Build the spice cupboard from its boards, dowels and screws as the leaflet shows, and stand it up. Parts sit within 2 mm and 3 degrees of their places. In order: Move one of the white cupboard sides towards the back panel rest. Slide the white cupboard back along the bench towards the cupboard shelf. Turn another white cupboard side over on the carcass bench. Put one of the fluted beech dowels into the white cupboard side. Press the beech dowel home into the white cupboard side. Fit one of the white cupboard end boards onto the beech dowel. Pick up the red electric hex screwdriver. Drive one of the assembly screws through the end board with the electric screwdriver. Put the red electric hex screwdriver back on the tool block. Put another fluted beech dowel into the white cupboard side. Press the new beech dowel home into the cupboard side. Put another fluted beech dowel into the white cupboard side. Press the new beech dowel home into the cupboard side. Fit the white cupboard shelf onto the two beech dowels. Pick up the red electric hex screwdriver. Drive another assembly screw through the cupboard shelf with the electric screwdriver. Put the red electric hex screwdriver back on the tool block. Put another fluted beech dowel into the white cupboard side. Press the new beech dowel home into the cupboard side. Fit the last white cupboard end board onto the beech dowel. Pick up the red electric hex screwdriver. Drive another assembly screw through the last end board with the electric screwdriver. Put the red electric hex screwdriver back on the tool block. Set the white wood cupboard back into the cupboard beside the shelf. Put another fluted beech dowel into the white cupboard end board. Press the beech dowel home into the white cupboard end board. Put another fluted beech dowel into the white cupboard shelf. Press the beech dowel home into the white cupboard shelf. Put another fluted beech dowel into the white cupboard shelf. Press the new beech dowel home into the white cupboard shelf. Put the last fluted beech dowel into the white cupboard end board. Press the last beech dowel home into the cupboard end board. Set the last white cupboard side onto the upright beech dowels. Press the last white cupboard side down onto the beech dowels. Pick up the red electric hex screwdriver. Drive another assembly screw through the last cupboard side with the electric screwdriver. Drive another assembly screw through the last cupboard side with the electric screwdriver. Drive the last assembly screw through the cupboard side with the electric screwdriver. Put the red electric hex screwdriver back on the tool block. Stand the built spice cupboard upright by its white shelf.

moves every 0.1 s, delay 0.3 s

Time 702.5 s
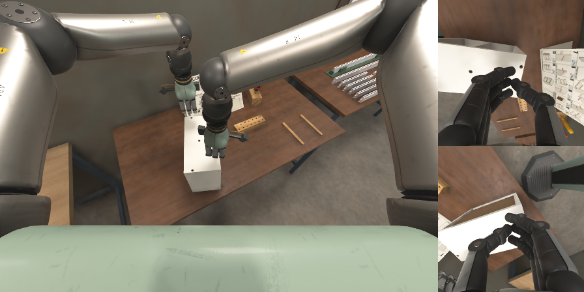C558 R503627329500600500479500402000t500493644i523500645m500507647r477500645e570523323 L467625380498600505483495598000t500508644i523498646m500494648r477498645e423532323 E500557

R559502519500532500500 L453498467505493501500e452500469
R559502520500533499500 L452498467505492501500t500498499m500503498e455501466
R558501520500533499500 L452499467505493500500
R558501519500533500500 L454499469505493500500m500503499
R558501518500533500500 L460499473504494501500
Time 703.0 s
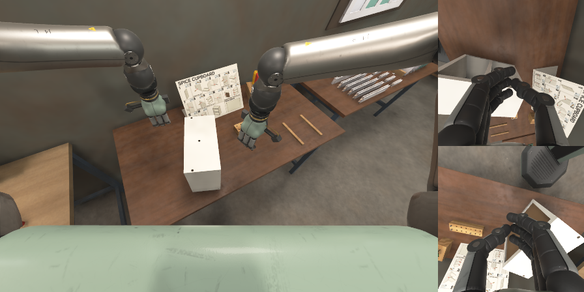C558 R534629340499600500426500433000t500491644i523502646m500506647r477502646e598526315 L441624364495599515469484594000t500508644i523498646m500494647r477498645e392528307 E500557

R558501519500533500500e524507483 L469498478503495501500
R559502520500533500500e520505484 L478498485502497500500
R557502519500531500500t500503499 L487499491501498500500
R551501517500528499500 L495500495
R541501513500523499500
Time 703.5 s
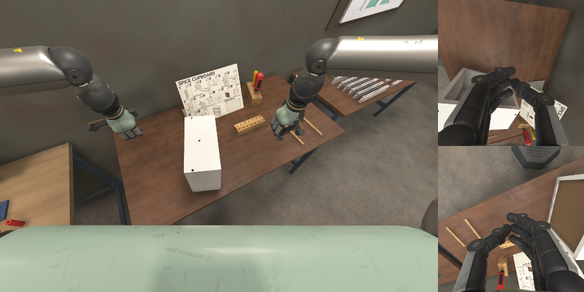C557 R566630352500600500400500490000t500491644i523502646m500506647r477502646e617530305 L418624349493597523458476587000t500508644i523498646m500494647r477498645e371532286 E500557

R528500509501516500500
R517499504501510500500
R507499501
hold
L499499499
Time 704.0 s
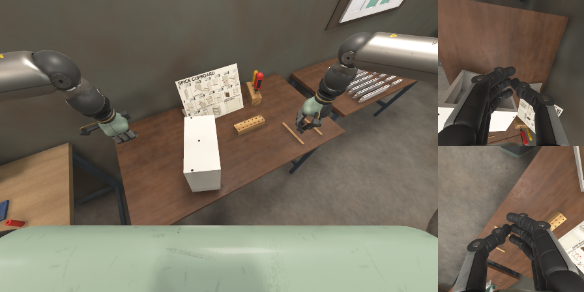C558 R590631360499600500407500537000t500492644i523502646m500506648r477502646e623533299 L414624347492597524456475586000t500508644i523498646m500494647r477498645e368533282 E500557

hold
hold
hold
R500498499 L500499500
hold
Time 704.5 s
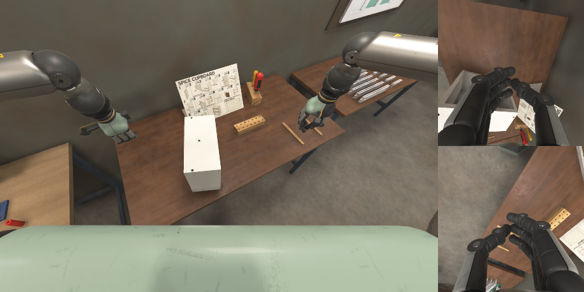C558 R592631361500600500409500540000t500492644i523502646m500506648r477502646e624534298 L414624347492597524456475586000t500508644i523498646m500494647r477498645e368533282 E500557

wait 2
Rt500501500i500502501m500498499r500502501
Rt500489504i500517505m500511503r500516505
Rt500468508i500536508m500531505r500536508
Rt500445504i500556504m500554503r500556504
Rt500443498i500551499m500557497r500552499
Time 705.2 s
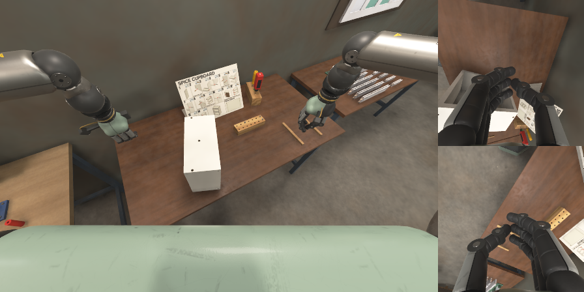C558 R592630361500600500409500540000t500490645i523505647m500507648r477505647e623534298 L414624347492597524456475586000t500508644i523498646m500494647r477498645e368533282 E500557

Rt500463496r500533496
Rt500477494i500519495r500520495
Rt500487495i500512496m500509497r500512496
Rt500490496
Rt500498498i500502498m500499499r500502498
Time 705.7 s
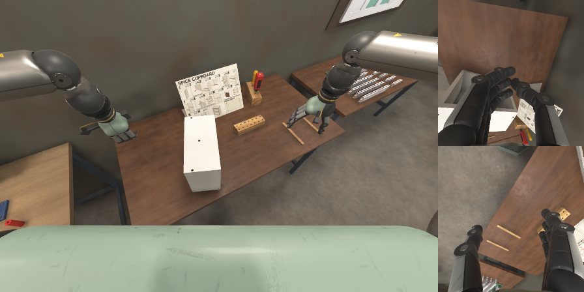C558 R592630361500600500408500540117t500434649i523564651m500568649r477564651e623534298 L414624347492597524456475586000t500508644i523498646m500494647r477498645e368533282 E500557

R500498499t500504499i500496499m500494500r500496499
R500497499t500509499i500492499m500491499r500492499
Rt500510499i500490499m500490499r500490499
Rt500510499i500490499m500490499r500490499
R500499498t500508500i500490500m500490500r500489500
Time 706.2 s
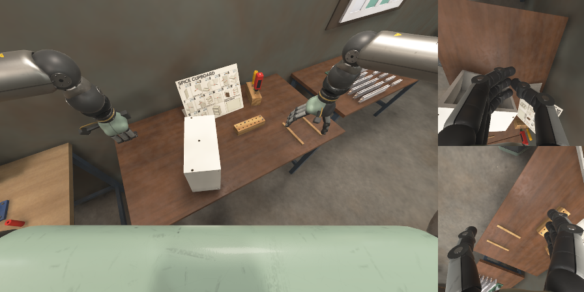C558 R592630361500600500409500540122t500429646i523569647m500569647r477569647e623534298 L414624347492597524456475586000t500508644i523498646m500494647r477498645e368533282 E500557

Rt500507500i500490500m500489500r500489500
Rt500506500i500489500m500489500r500489500
Rt500506500i500488500m500488500r500489500 B502498502
Rt500507500i500488500m500488500r500488500 B506492507
Rt500508500i500495500m500495500r500495500 B511484514
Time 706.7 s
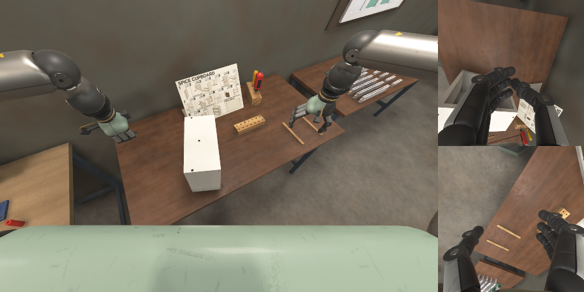C558 R592630361500600500408500540094t500441645i523553647m500553647r477553647e624533298 L414624347492597524456475586000t500508644i523498646m500494647r477498645e368533282 E500557

R502501501t500509500i500495500m500495500r500495500 B517477521
Rt500510500 L505499502 B522470526
Rt500500499i500499500m500499500r500499500 B527464531
Rt500512499i500492499m500492499r500492499 B532459537
Rt500500499i500499500m500499500r500499500 B535456541
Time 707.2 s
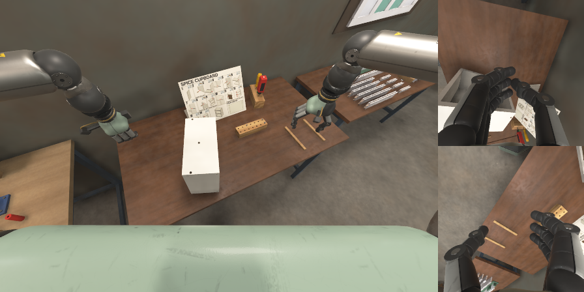C557 R593629362500600500409500540073t500451645i523542647m500541647r477542647e624534297 L414624348493597524456475586000t500508644i523498646m500494647r477498645e368533284 E500557

Rt500503500 B537452544
Rt500502500 B539449546
B542447549
B543445550
B542446548
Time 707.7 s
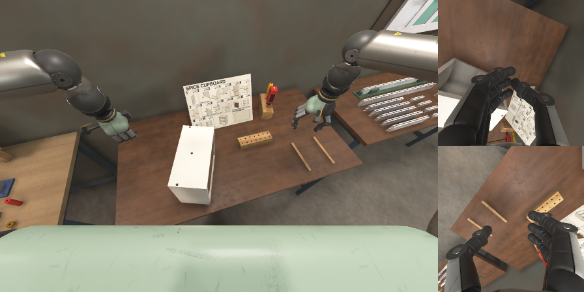C557 R592630362500600500408500540064t500456645i523539646m500538646r477539646e622534295 L414624348492597524456475586000t500508644i523498646m500494647r477498645e366533283 E500557

B541447547
B540450546
B537453544
B534456540
B530461536
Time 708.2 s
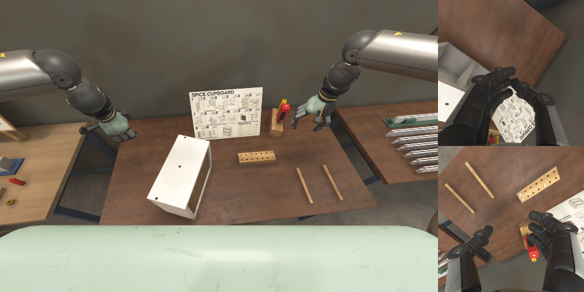C558 R592630361500600500408500540063t500459645i523539647m500539646r477539647e621533294 L414624348492597524456475586000t500508644i523498646m500494647r477498645e365533283 E500557

B526466531
B521472525
B516478519
B510486512
B505493506
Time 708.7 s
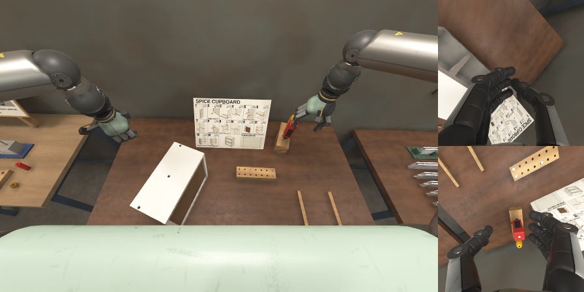C558 R592630361500600500408500540062t500459645i523539647m500539646r477539647e622533295 L414624347492597524456475586000t500508644i523498646m500494647r477498645e366533282 E500557

hold
hold
hold
hold
hold
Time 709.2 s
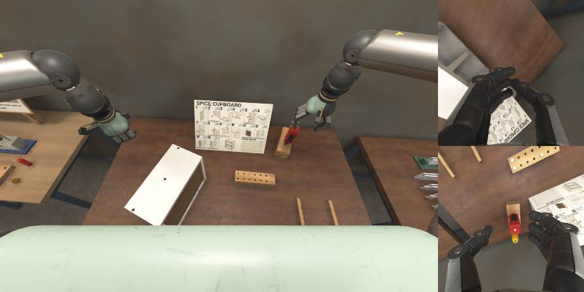C558 R592630361500600500408500540062t500459645i523539647m500539646r477539647e623533298 L414624347492597524456475586000t500508644i523498646m500494647r477498645e367533282 E500557

hold
hold
hold
hold
R502505506
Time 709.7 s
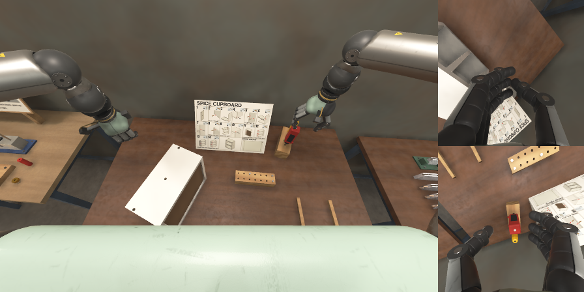C558 R592630361500600500409500540062t500459645i523539647m500539646r477539647e623533298 L414624348492597524456475586000t500508644i523498646m500494647r477498645e368533282 E500557

R506513515
R510522525
R513528532500499500500
R513529533
R512525529
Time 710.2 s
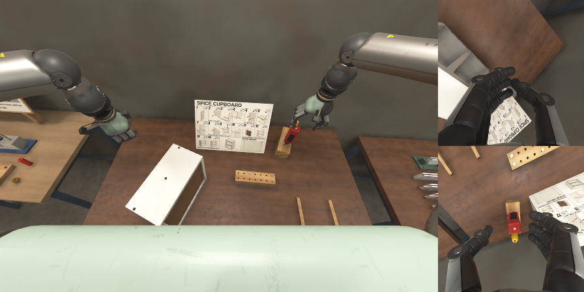C557 R594634366500600500408500540062t500459645i523539647m500539646r477539647e622535301 L414624348492597524456475586000t500508644i523498646m500494647r477498645e368533283 E500557

R509518521
R506511513
R502505506
hold
hold
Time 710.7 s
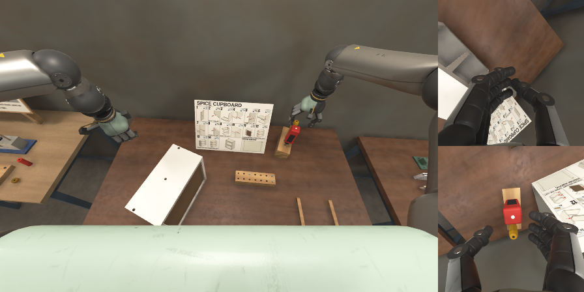C558 R600647381500600499408500539062t500459645i523539647m500539646r477539647e609544312 L414624347492597524456475586000t500508644i523498646m500494647r477498645e368533282 E500557

hold
R499507496500498500500
R497515495
R497524495499498500500
R498530497
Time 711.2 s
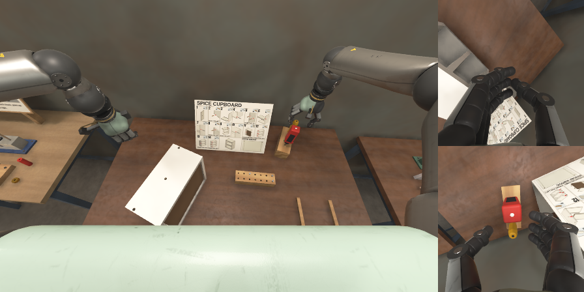C558 R600648383500600500408500539062t500459645i523539647m500539646r477539647e607546314 L414624347492597524456475586000t500508644i523498646m500494647r477498645e368533282 E500557

R499534498
R500534499
R500534499
R500531498
R500524498
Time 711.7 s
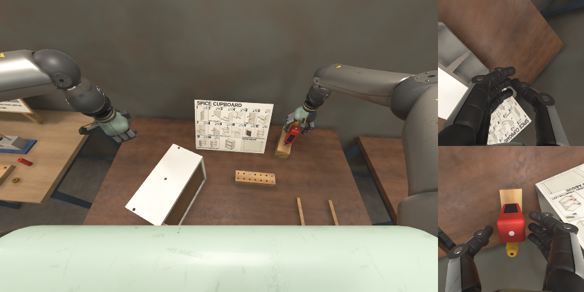C558 R599664381500600498407500537062t500459645i523539647m500539646r477539647e604554316 L414624347492597524456475586000t500508644i523498646m500494647r477498645e368533282 E500557

R500516498
R500507498
hold
R501499499
hold
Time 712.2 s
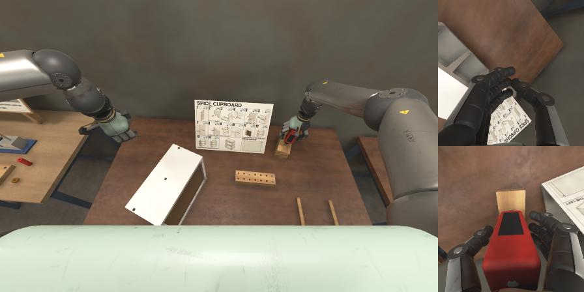C558 R599678381500600498407500537062t500459645i523539647m500539646r477539647e598565317 L414624347492597524456475586000t500508644i523498646m500494647r477498645e368533282 E500557

hold
Rt500502500i500498500m500498500r500498500
Rt500505500i500495500m500495500r500495500
hold
R500499498t500505500i500495500m500495500r500495500
Rt500505500i500495500m500495500r500495500
Rt500505500i500495500m500495500r500495500
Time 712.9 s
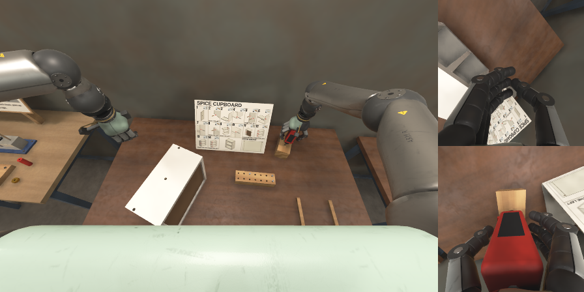C558 R599678381500600499407500537060t500460645i523538647m500538647r477538647e598565317 L414624347492597524456475586000t500508644i523498646m500494647r477498645e368533282 E500557

Rt500505500i500495500m500495500r500495500
Rt500505500i500495500m500495500r500495500
Rt500505500i500495500m500495500r500495500
Rt500505500i500499500m500501500r500495500
Rt500505500i500501500m500501500r500495500
